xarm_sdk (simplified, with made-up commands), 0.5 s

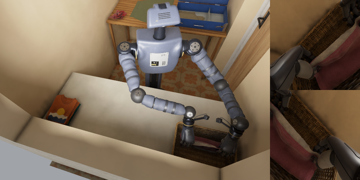R 605 149 76, 4 0 -100, 100 -5 4, 3, tips 15 41 123, 22 60 126, 3 58 125, -13 53 122, -28 55 109. L 661 331 75, 3 -2 -100, -87 50 -4, 4, tips 19 -40 123, 21 -60 126, 4 -59 126, -13 -53 121, -28 -55 109. Base. Camera 897 -134 1110, -56 -4 -82, 2 100 -6
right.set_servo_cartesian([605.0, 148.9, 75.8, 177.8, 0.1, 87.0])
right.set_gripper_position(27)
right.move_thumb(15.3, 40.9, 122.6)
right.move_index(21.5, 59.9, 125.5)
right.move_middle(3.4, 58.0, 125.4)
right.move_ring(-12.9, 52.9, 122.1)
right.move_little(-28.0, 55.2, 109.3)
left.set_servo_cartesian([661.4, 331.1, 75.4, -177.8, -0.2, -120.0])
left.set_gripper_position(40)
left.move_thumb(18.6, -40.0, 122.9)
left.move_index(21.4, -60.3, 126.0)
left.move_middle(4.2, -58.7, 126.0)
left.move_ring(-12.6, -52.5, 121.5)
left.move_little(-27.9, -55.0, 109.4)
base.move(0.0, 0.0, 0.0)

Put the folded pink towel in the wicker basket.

right.set_servo_cartesian([634.8, 139.3, 48.8, 180.8, 0.2, 87.1])
right.set_gripper_position(0)
right.move_thumb(17.5, 58.4, 116.1)
right.move_index(20.5, 45.9, 121.5)
right.move_middle(4.4, 50.8, 122.5)
right.move_ring(-13.0, 50.9, 121.1)
right.move_little(-27.0, 54.2, 109.4)
left.set_servo_cartesian([690.5, 322.4, 49.4, -180.5, 0.1, -120.1])
left.set_gripper_position(0)
left.move_thumb(17.6, -57.2, 115.7)
left.move_index(20.3, -46.3, 121.0)
left.move_middle(4.5, -52.0, 123.0)
left.move_ring(-12.6, -52.8, 121.4)
left.move_little(-27.9, -54.0, 109.4)
